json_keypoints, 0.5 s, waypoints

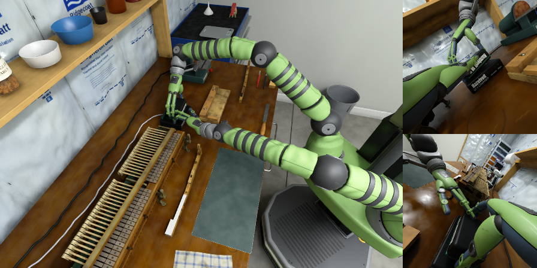R 576 -668 977, 9 11 -99, 71 69 14, 112, tips 14 -14 146, 24 113 143, 8 114 144. L 586 -539 914, 24 -42 -88, -35 80 -48, 13, tips 83 -113 83, 29 -162 113, 9 -121 146. Camera 837 143 1720, -29 -60 -75, -89 45 -2
{"right": {"points": [565.3, -681.4, 1095.9, 529.2, -713.8, 967.8, 622.5, -622.3, 986.4], "thumb": [13.8, -13.6, 145.5], "index": [24.1, 113.2, 143.3], "middle": [7.6, 113.5, 143.9]}, "left": {"points": [557.5, -488.6, 1019.1, 580.1, -525.4, 906.0, 591.9, -552.2, 922.0], "thumb": [82.5, -112.9, 82.7], "index": [28.9, -161.6, 112.8], "middle": [9.3, -121.0, 145.7]}}

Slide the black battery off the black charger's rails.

{"right": {"points": [564.7, -679.4, 1098.5, 535.4, -704.6, 970.7, 618.3, -624.1, 989.5], "thumb": [16.5, 28.2, 149.1], "index": [22.1, 83.2, 146.3], "middle": [7.3, 94.6, 144.4]}, "left": {"points": [561.0, -483.5, 1010.2, 584.1, -520.2, 897.8, 591.6, -536.6, 906.5], "index": [20.2, -153.8, 121.2], "middle": [8.5, -108.4, 149.9]}}
